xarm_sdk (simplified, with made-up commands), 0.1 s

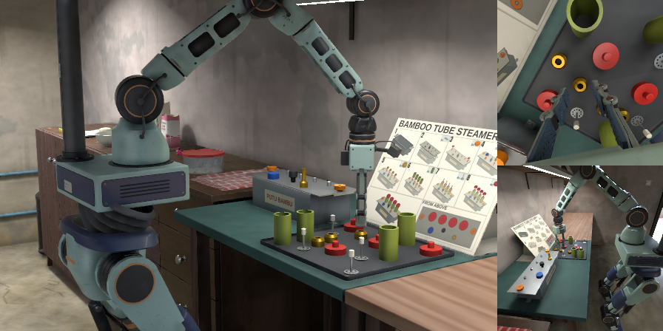R 528 -194 843, 0 0 -100, -67 -75 0, 43. Base. Camera -650 -1540 1283, 53 83 -17, 84 -54 -1
arm.set_servo_cartesian([528.5, -193.8, 842.9, -180.0, 0.0, -41.8])
arm.set_gripper_position(268)
base.move(0.0, 0.0, 0.0)

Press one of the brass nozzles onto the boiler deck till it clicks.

arm.set_servo_cartesian([528.5, -193.8, 824.9, -180.0, 0.0, -41.8])
base.move(-0.1, 0.1, 0.0)
